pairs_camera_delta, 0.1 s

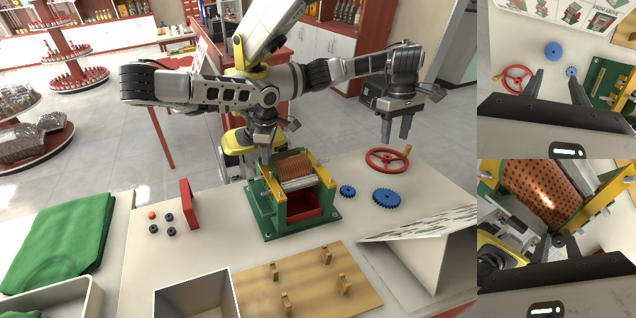R 89 -5 724, 11 77 63, -29 63 -72, 29. L 453 -64 678, 16 87 46, -96 24 -13, 50. Base. Camera 661, -11 -77 -63

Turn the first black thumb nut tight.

R: position x=-5 y=-2 z=+4 rotation rx=+0.0 ry=+0.0 rz=+0.0 grip=-1 | L: position x=+0 y=+0 z=+0
